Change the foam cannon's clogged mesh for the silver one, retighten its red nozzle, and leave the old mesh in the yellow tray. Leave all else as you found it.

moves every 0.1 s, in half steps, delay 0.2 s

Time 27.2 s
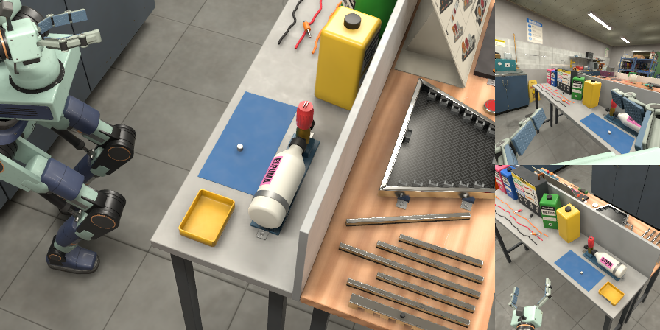C554 R418742524592507539539465415138e322704571

hold
B504499500
B514496500
B527491500
B539487500
B549484500
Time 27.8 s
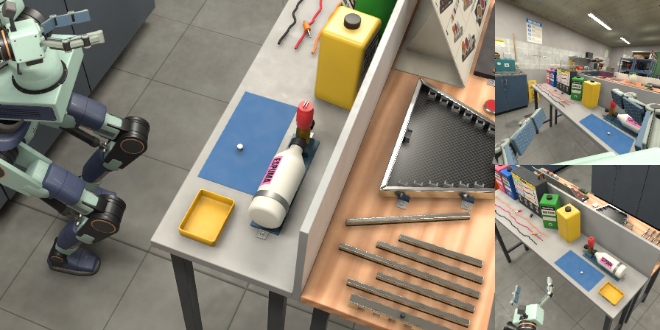C554 R420741523592507539539465415138e324704570

B555483500
B556482500
B555482500
B549484500
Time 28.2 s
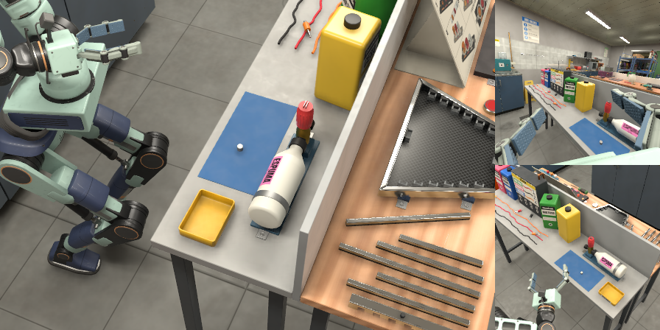C554 R443742513592507539539465415138e344704562

B541487500
B531490500
B519494500
hold
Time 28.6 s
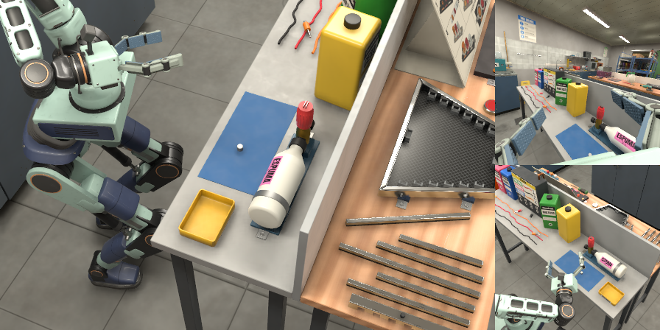C554 R463742505592507539539465415138e366704553

hold
hold
hold
hold
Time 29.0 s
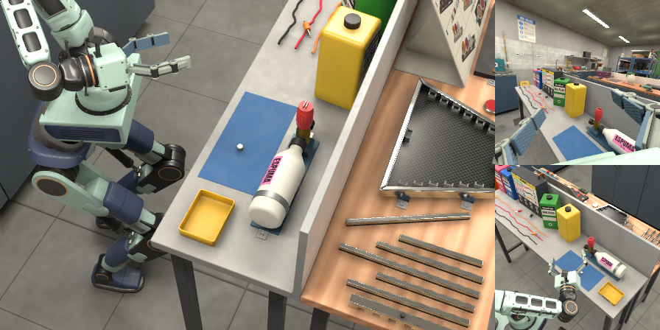C554 R466741504592507539539465415138e371704551

hold
Re479510494
Re448524486
R498500499e429534479
Re425540473
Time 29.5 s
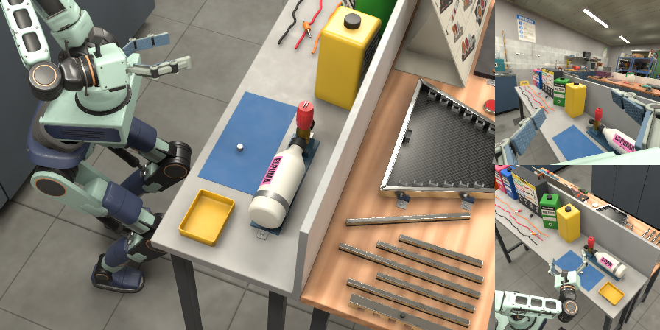C554 R466742504592507539539465415138e369705551

Re427546471
R500502500e431552468
Re436554466
R501500498e439556463
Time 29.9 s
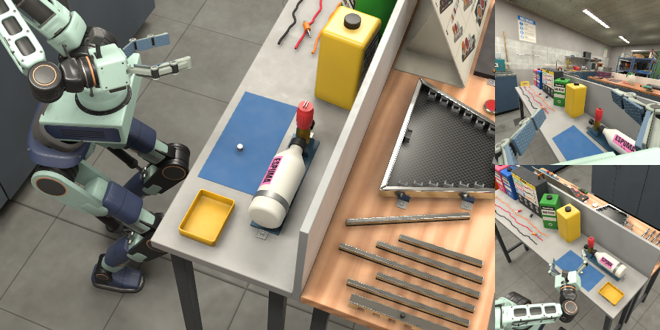C554 R466742504592506540539465415138e353713545

R501500498e444558461
Re451560461
R500502500499500502460e457560462
R507502498500502506460e479534477
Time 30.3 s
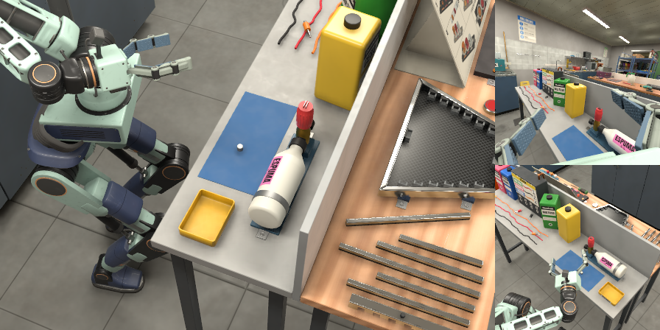C554 R466742504592506540539465415138e339726536

R518504498500504511460
R530508499499508519460
R538510496498512527460
R547512495498514533460
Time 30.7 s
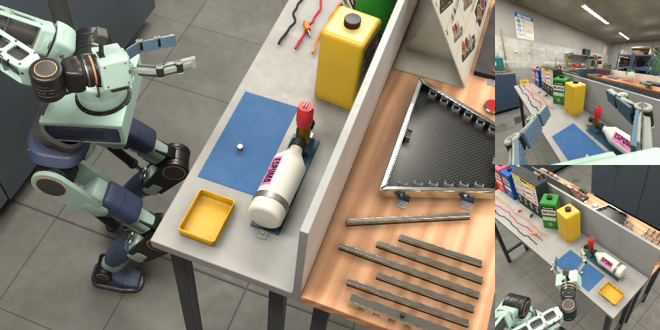C554 R467742503592509539539466415123e335732531

R549512496499512534464
R547512495499512534500
R547512495498514533500
R549514496498514533500
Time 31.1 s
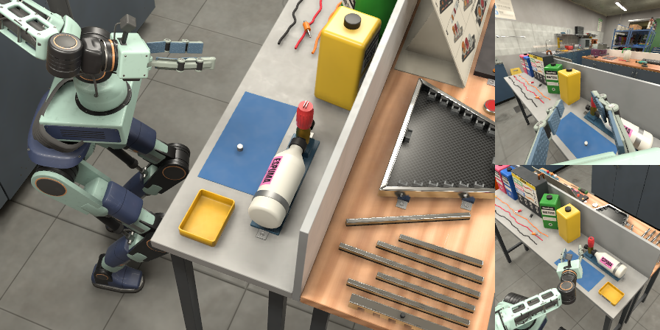C554 R478745502590532530539475411059e348718538

R549512496498512533500
R549512496498512533500
R547512495498514533500
R547512495498514533500e577472500
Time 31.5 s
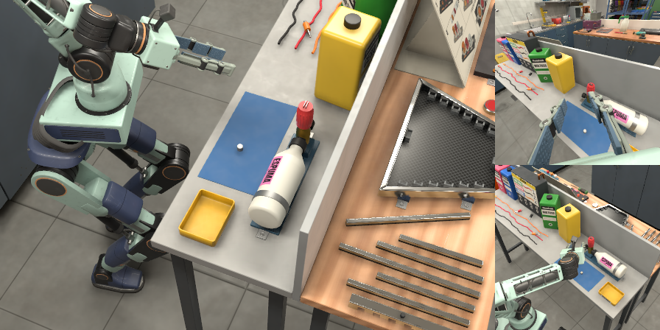C554 R489748502580556521536483408052e366706544

R547512495498514533500e572478485
R547512495498514533500e577482479
R547512495498512533500e586486484
R547512495498512532500
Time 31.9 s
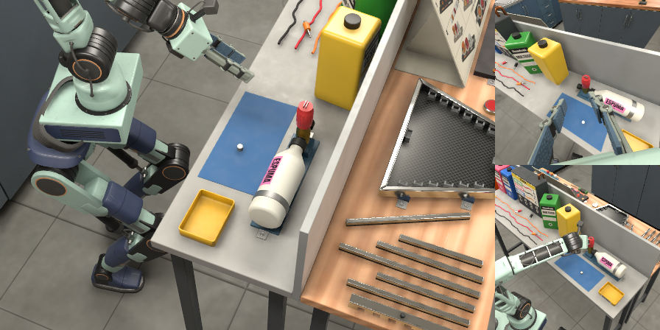C554 R498750501567573514530490405052e384700544

R549512496498514532500
R547512495498514533500
R547510495498514533500
R549510496498512533500
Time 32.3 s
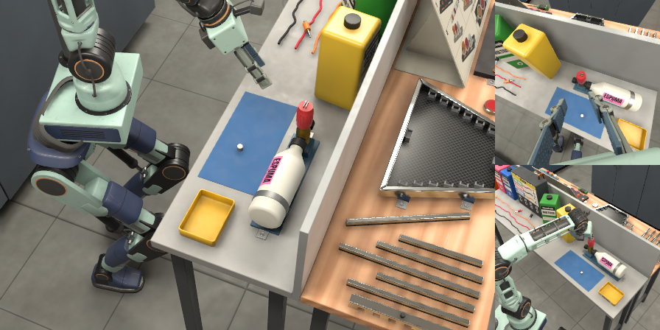C554 R510753500544590506522496403052e405698542

R549512496498512533500
R553516497498512533500e632546498
R555522498496512531500
R548526499498510523500
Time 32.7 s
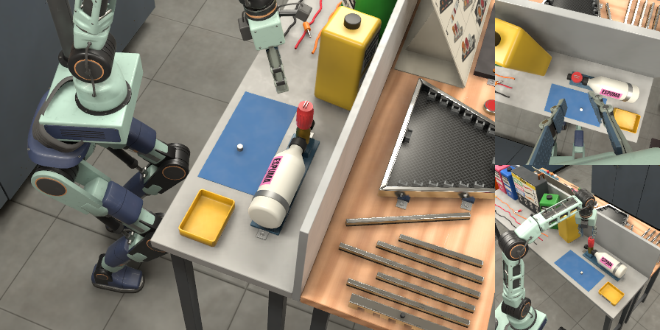C554 R520756499519598502513499401052e433702542

R536528497499506513500
R519516497500502504500
R509508499
hold
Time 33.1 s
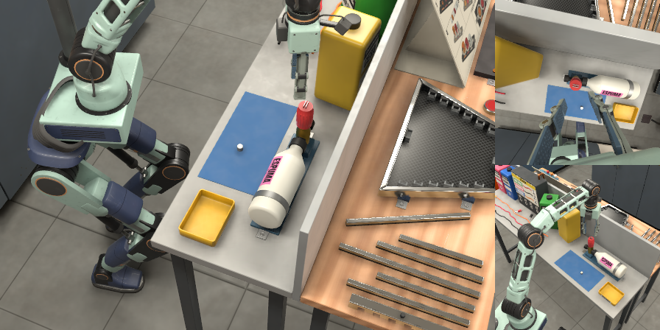C554 R530761498501600500506500400052e455713539

R500498500500500500500
hold
hold
hold
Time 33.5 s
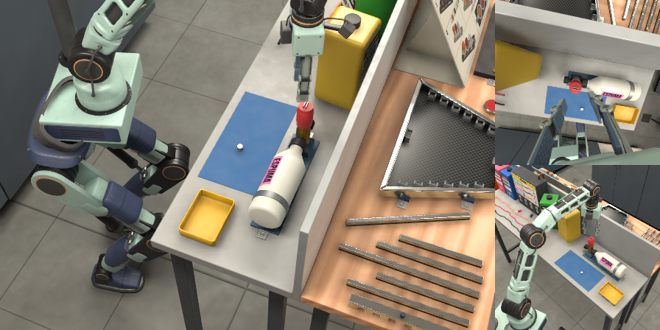C554 R531762498500600500506500400052e457714539

hold
R504520500500504500500
R510542502500510500500
R514560501500516500500
R514568501500520500500
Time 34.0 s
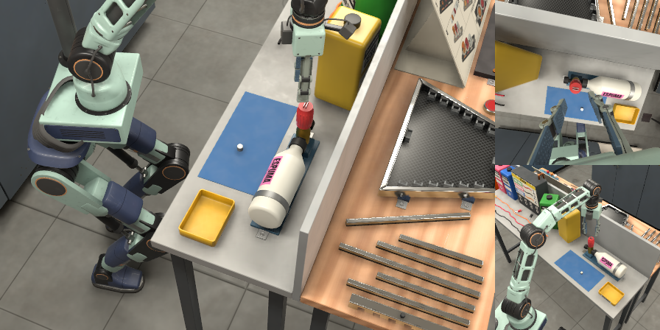C554 R532764498500600500504500400052e457715539

R511568500501524498500
R504560500499528497500
R500544500498524499500
R500530500500516500500
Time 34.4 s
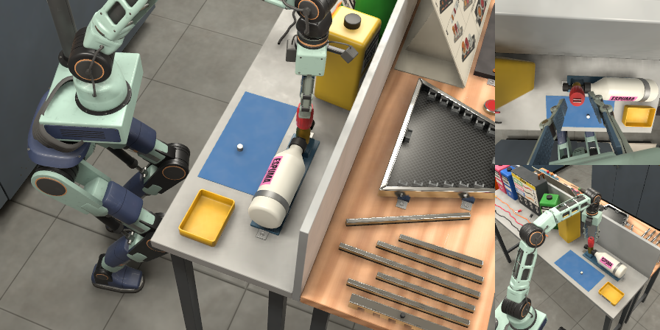C554 R535778498500600500489500401052e459716541

R500516500500508500500
hold
hold
hold
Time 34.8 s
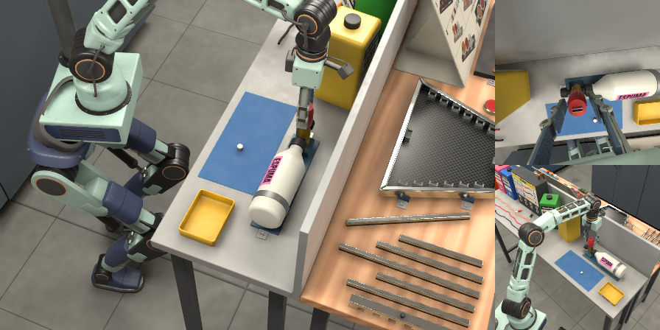C554 R535786498500600500476500403052e459716543

R500500500500500500460
R500500500500500500460
R500500500500500500460
R500500500500500500460
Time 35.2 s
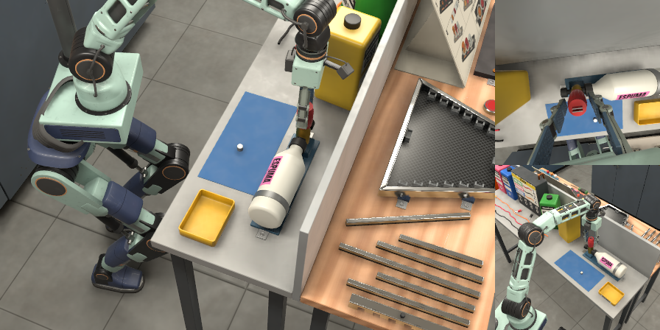C554 R535786498500600500476500403051e459716543

R501500498500500500490
R501500498500500500490
R500500500500500500490
hold
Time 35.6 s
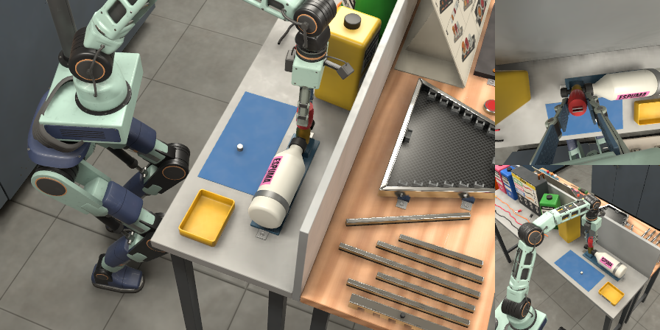C554 R535786498500600500476500403036e459716543

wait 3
R501500498500484500500
R501500498500464500500
R501500498500434500500
R501500498502406501500
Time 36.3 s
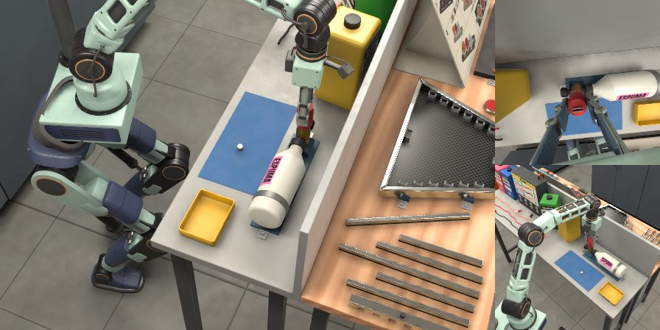C554 R535786498500600500477500403036e459716543

R501500498501396503500
R500500500501394503500
R500500500501392503500
R500500500501392503500
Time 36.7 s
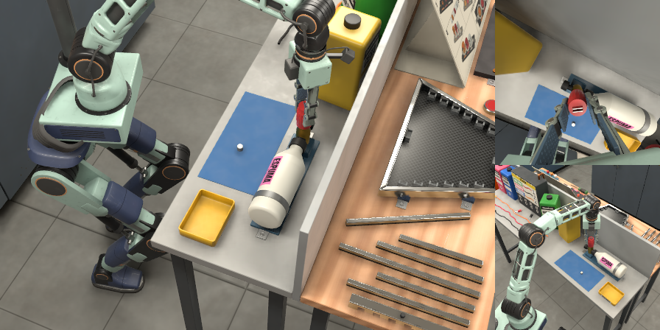C554 R535785498500600500543499410036e457714540

R500500500500394504500
R500500500500392504500
R500502500502392505500
R500502500502394505500
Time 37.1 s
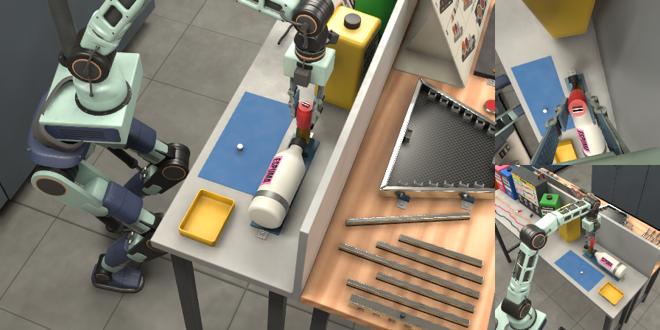C554 R535785498501600499595498470036e455713537

R500502500502392507500
R498502499500392506500
R498502499500390506500
R498502499497392507500
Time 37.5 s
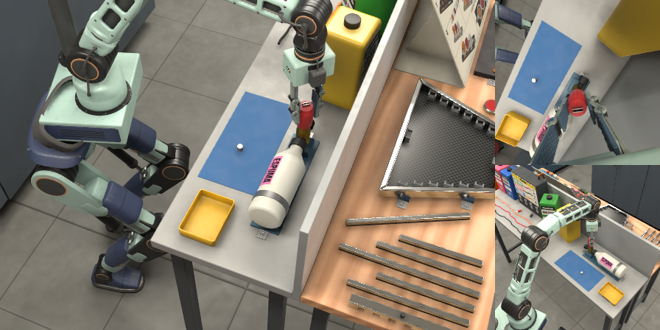C554 R535785498503600500592498540036e453713533

R498502499497392507500
R498502499496392505500
R496502499497390503500
R496502499497392503500
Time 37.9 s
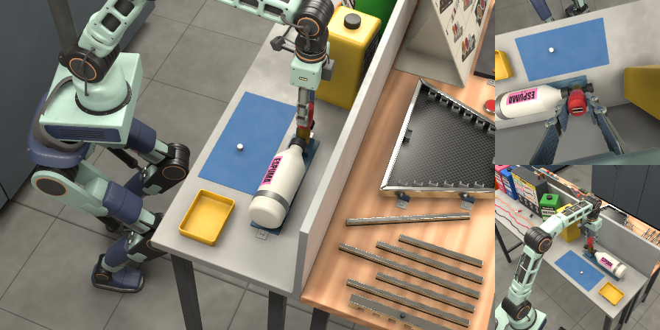C554 R535785498502600502533498594036e452713529

R497504497497392503500
R497504497497394503500
R497504497497394503500
R497504497497394501500
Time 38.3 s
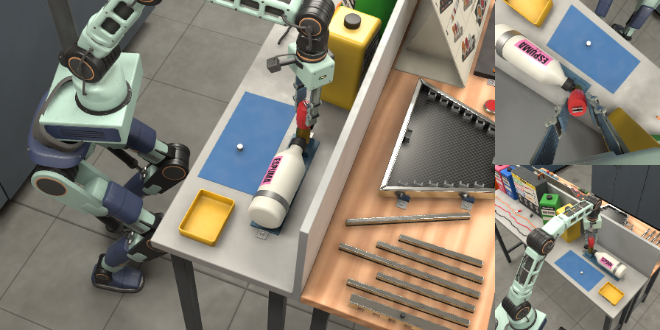C554 R535785499501600502443499582036e452713526

R498504495497392501500
R498504495497390501500
R500504496499392502500
R500504496499392502500
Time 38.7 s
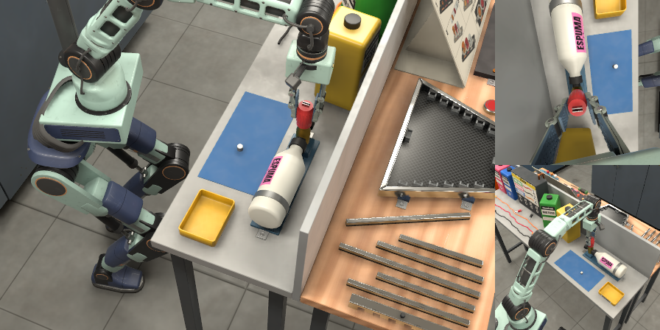C554 R535785499500600501401500515036e451714523

R500506496499392502500
R500506494499400502500
R502506494499440502500
hold
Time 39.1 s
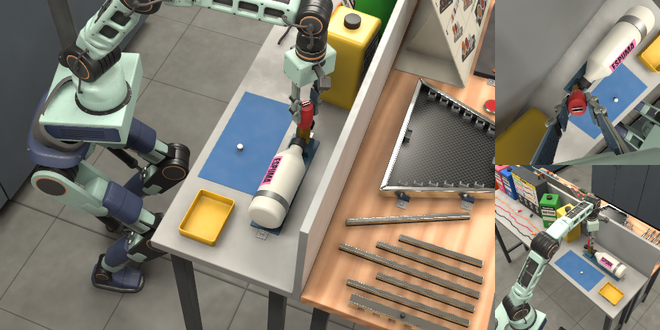C554 R535784499501600501422501437036e449714520

R501506496
R501506496497500501500
hold
R501506496497502501512
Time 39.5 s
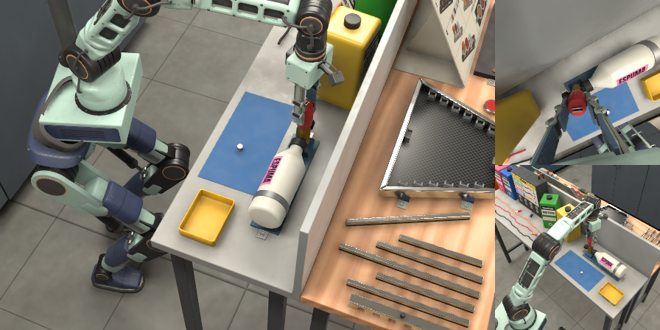C554 R535784499501600501442501419036e449714518

R501506496497508501500
R501506496497520501500
R502500501498554499500
R500498500498590499500
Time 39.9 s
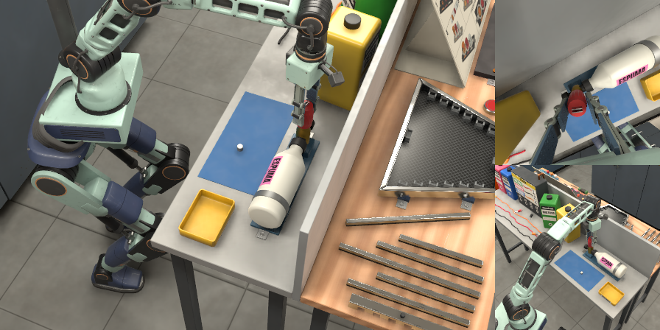C554 R535785498501600500441501420043e449714518

R500498500500608500500
R500500500499610497500
R500500500499608497500
R499500502498608499500
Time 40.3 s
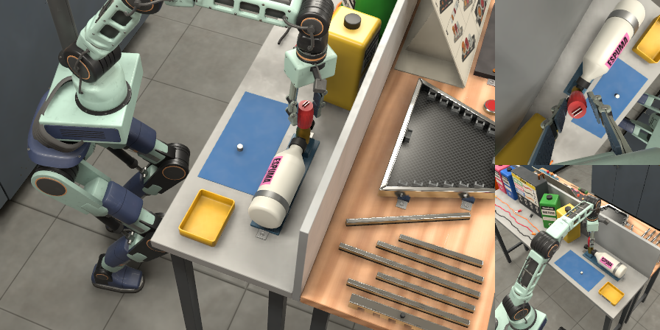C554 R535785498500600500406500466048e450714521

R502500501500610500500
R502500501499610497500
R499500497499608497500
R499500502501610498500
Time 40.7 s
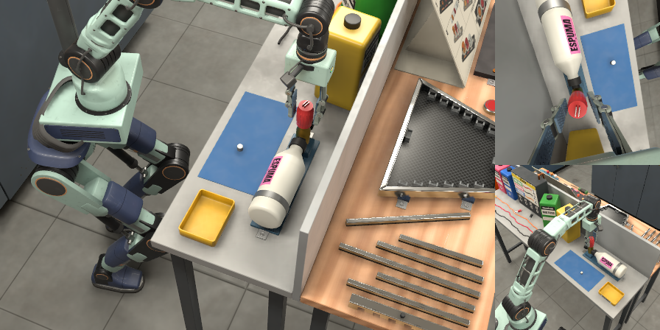C554 R535785498500600500407500538048e451713525

R500500500500610500500
R500500500498610499500
R500500500499608497500
R500498500499610497500
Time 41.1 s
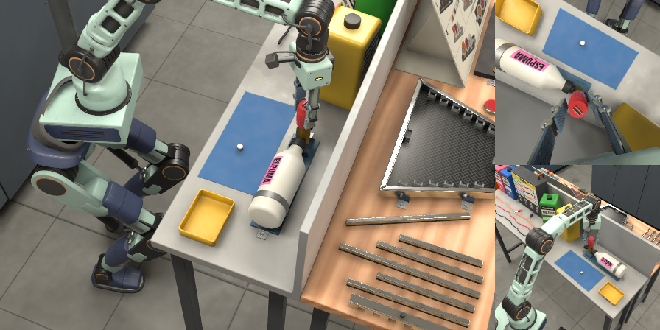C554 R535785498500600500476500597048e452713528

R500500500499610497500
R500500500500610500500
R500500500501610498500
R502500501499608497500
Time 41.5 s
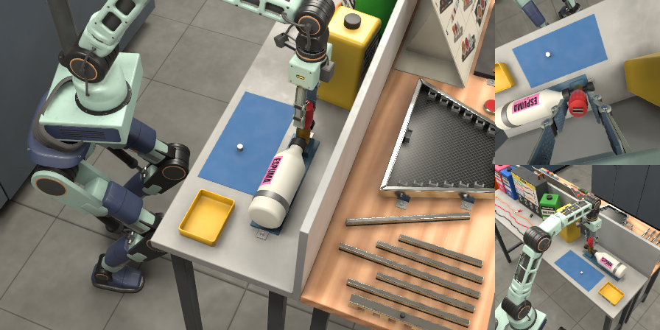C554 R535785498500600500546500589048e453713532

R499500502498610499500
R500500500498610499500
R500500500499610497500
R500500500499610497500
